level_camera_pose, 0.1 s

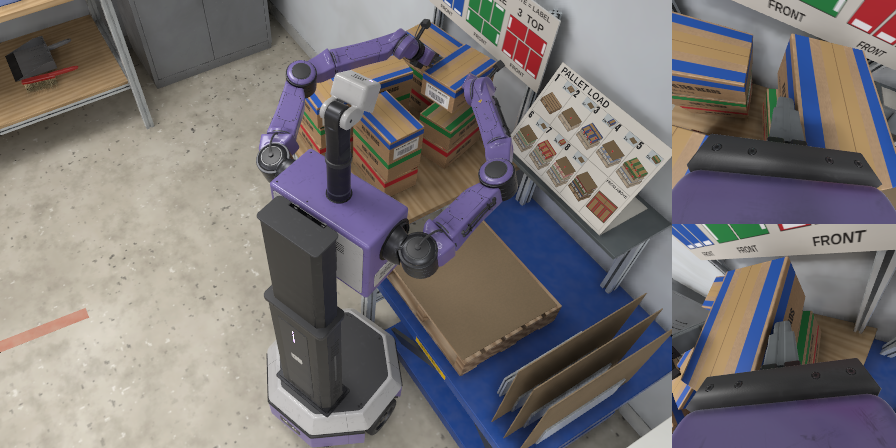R 440 1342 1561, 19 56 81, 87 29 -41, 0. L 326 1342 1678, 70 61 37, 55 -13 -83, 0. Base. Camera 1705, -1 80 60, 100 2 0
R610836640519556581587529459000 L582835669570561537555487417000 B500500500

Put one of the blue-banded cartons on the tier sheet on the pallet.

R607823635517553583588530462000 L583823660573559535552485416000
